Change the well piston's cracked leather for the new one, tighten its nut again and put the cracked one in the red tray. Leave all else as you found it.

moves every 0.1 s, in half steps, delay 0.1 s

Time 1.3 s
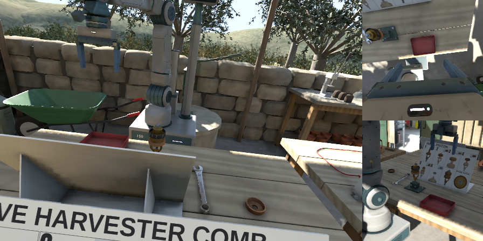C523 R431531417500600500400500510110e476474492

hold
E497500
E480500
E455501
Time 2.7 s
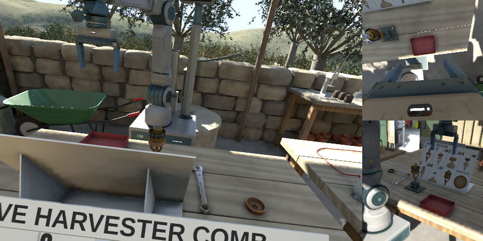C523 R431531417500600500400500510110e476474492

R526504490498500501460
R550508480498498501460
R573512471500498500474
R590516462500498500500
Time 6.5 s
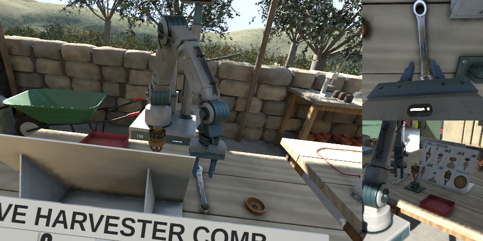C523 R527605379500600500400500498044e491492438

R497506497
R497510499
R500512500
R500510500
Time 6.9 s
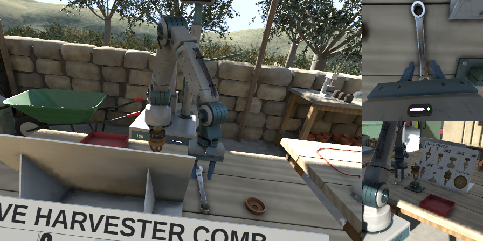C523 R527607378500600500400500497044e491493437

R500510500
R498510501
R500510500
R500510500
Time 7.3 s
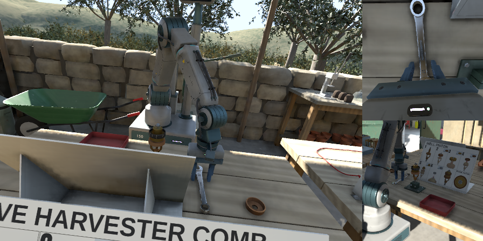C523 R527609378500600500400500498044e491494435

R500510500
R500510500
R500500500
hold
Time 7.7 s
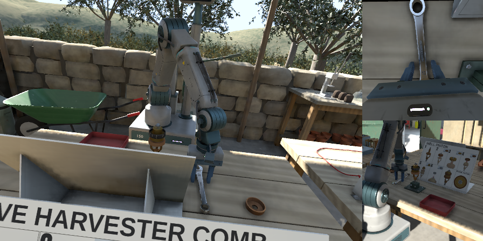C523 R527611378500600500400500498044e492495435

hold
hold
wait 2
R500500500500500500460
R500500500500502500460
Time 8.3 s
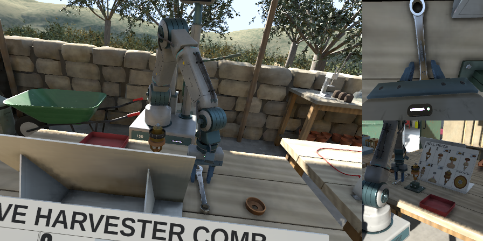C523 R527611378500600500400500498032e492495435

R500500500500502500468
hold
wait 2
R500488500
R500474500498500501500
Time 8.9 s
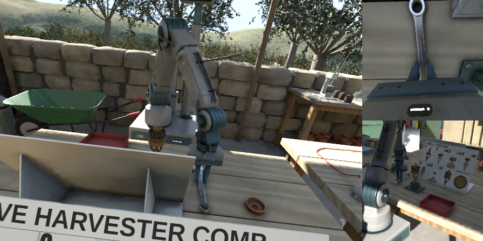C523 R527610378500600501400500498018e492494435

R498448501
R496426500500498500500
R486406497500486500500
R476398494500474500500
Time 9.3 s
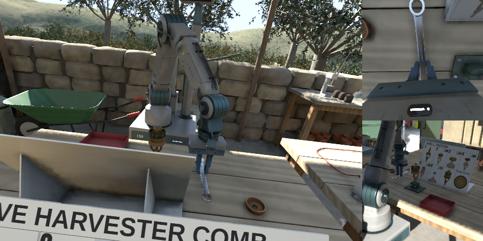C523 R526599378500600500400500497018e490491440

R468396495500460500500
R463398493500448500500
R456400492500442500500
R451404491500444500500
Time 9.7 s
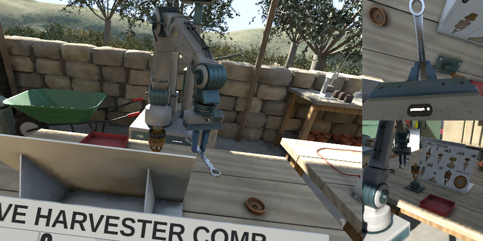C523 R519577377500600499406500465018e484485449

R448422488500452500500
R444444488501462502500
R445474491501474502500
R451496496500484500500
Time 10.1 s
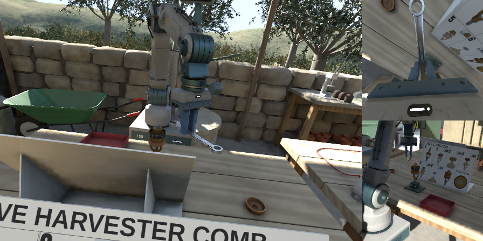C523 R507562374500600500423500436018e478482454

R464506501
R478508504
R491504504
hold
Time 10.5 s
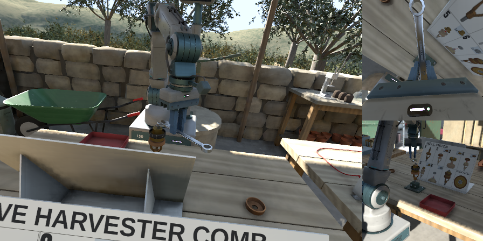C523 R501564375501600500425500433018e476481455

hold
R501500502
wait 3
R502500499
R504502499
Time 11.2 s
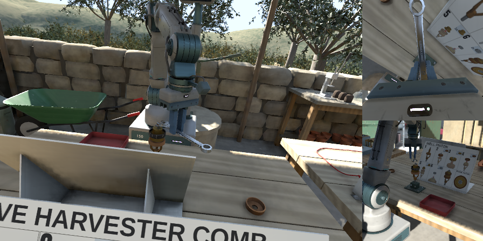C523 R501564375501600500425500434018e476481456

R506506498
R504508499
R504510499
R504510499
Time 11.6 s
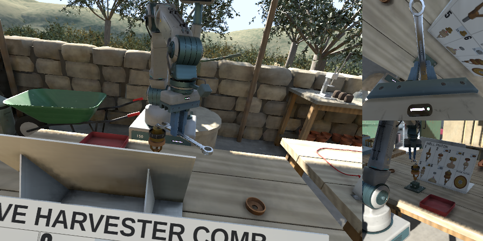C523 R502565374501600500425500433018e476482455

R502510499
R499508503
R493506505
R491504506
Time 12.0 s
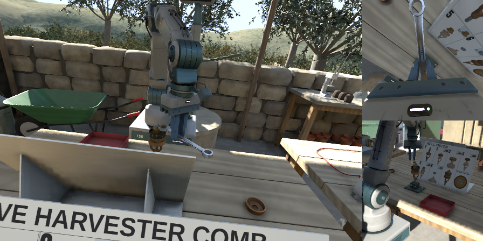C523 R503567375501600500425500433018e476482454

R490502506
R490500506
R487498510
R490498508
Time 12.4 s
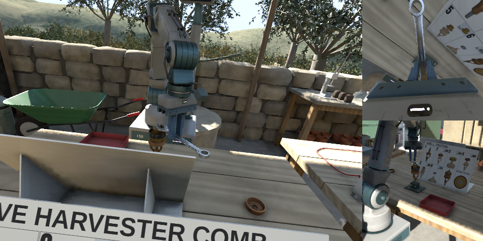C523 R500568376501600500425500433018e476481456

R492500507
R492500507500500500500
R491498506
R493498505
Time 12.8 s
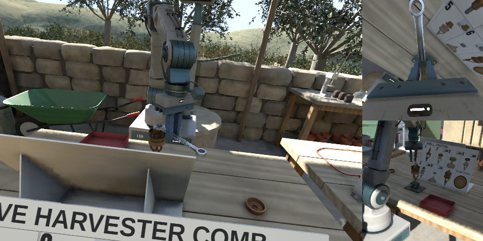C523 R498568377500600500426500433018e475480457

hold
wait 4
R501500504501494502500
R505500507501488502500
R506498509501482502500
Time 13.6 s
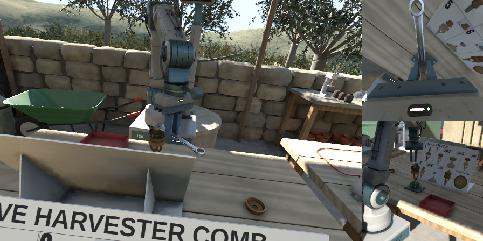C523 R498568378500600500427500431018e476480458

R507498512500478500500
R511498517502472499500
R512498519502468499500
R513500523502464499500
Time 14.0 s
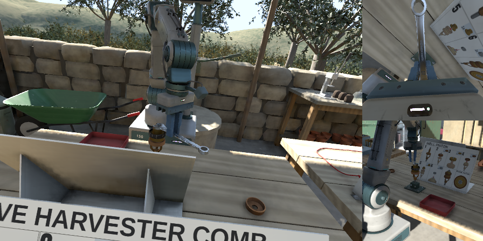C523 R499568379500600499438499422019e476480459

R512500525503462501500
R510500526503460501500
R510498524502462499500
R507498523502464499500
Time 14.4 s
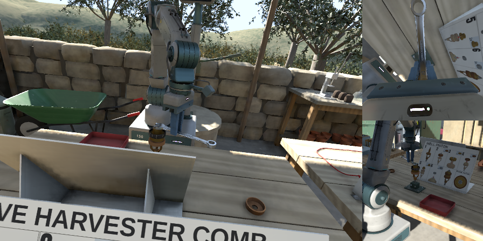C523 R502568383500600499458499409018e476479461

R504500522501468502500
R503500518501472502500
R501498514500480500500
R501498508502490499500
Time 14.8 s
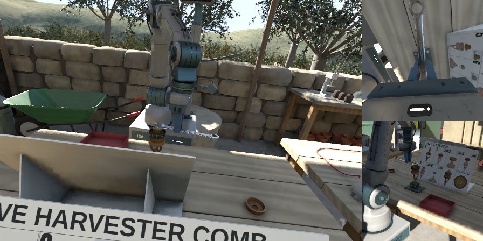C523 R503568387499600500483499402018e476478465

hold
hold
hold
hold
R509498501
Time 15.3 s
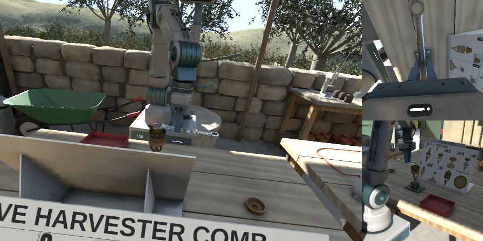C523 R503568388500600500485500401018e476478465

R518498502
R525496503
R529492504499504498500
R530478501499514498500
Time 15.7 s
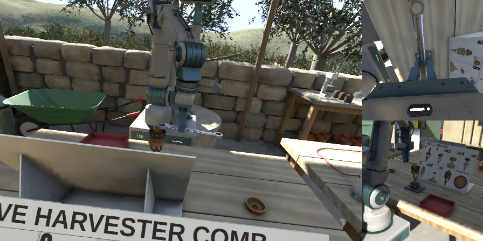C523 R507568388499600500485500401018e477478464

R530468499500528500500
R534474489500536500500
R539490480500544500500
R538520476500556500500
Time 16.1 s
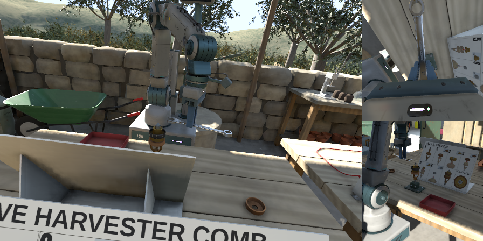C523 R514563387500600500464500407018e478478464

R534544478500566500500
R531558479499572498500
R525562482499576498500
R520564486499578498500
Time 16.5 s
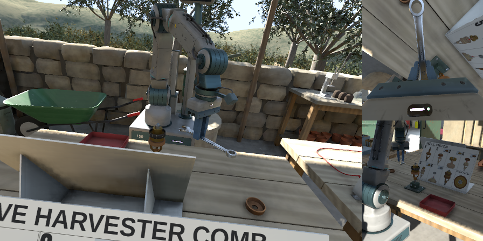C523 R521574382500600501420500440018e483482453

R521568487500578500500
R521580487500576500500
R519590488498568501500
R512592491497544499500
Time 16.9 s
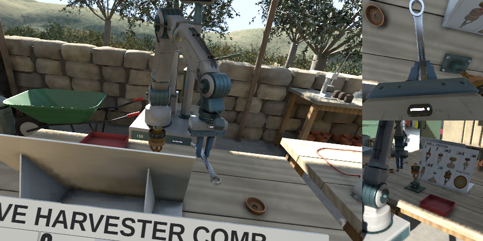C523 R525588379500600501401500485018e487486447

R507586495
R504570499
R502552499500500500500
R500536500
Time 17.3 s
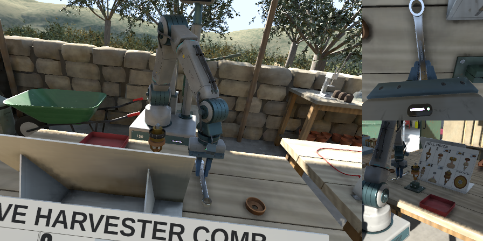C523 R527605378500600500400500498018e491492439

R498526501
R498516501
R500510500
hold
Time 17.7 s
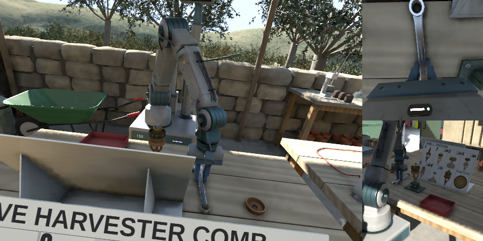C523 R527611378500600500400500498018e492494435

R501502502500500500518
hold
hold
hold
